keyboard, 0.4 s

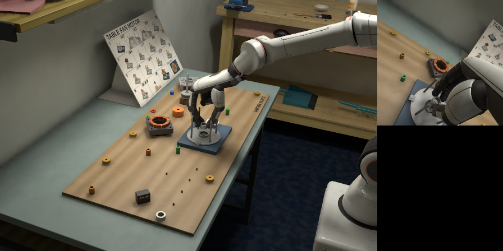R 82 681 1202, -4 100 -4, -89 -1 46, 14, tips 21 48 177, 34 84 178, 9 83 177, -14 61 79, -31 59 72. Base. Camera 766, 2 50 86, 100 -4 0

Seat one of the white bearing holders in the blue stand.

> d1 f4 k1 l2 x14
